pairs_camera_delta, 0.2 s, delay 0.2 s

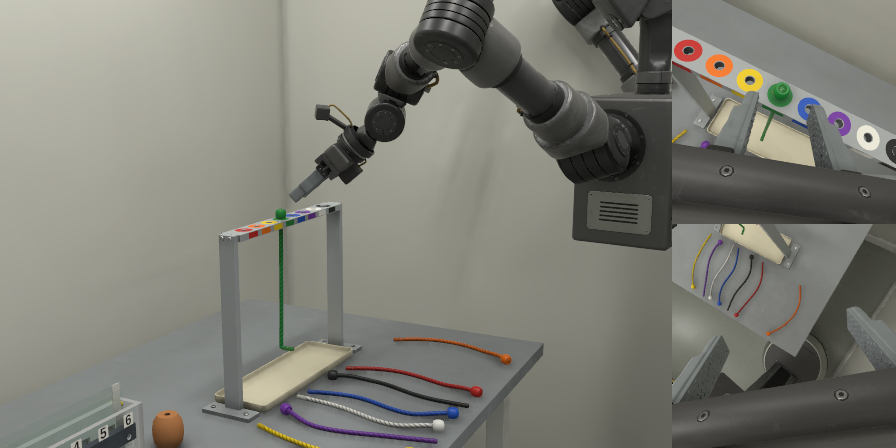R 261 -374 1816, -38 92 -7, -21 -1 98, 110. L -64 -59 1535, -73 61 31, 24 -19 95, 46. Camera 601, -1 -98 -19

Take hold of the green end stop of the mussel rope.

R: position x=+1 y=+0 z=-1 | L: position x=-4 y=+3 z=+1 rotation rx=-0.2 ry=-0.2 rz=+1.1
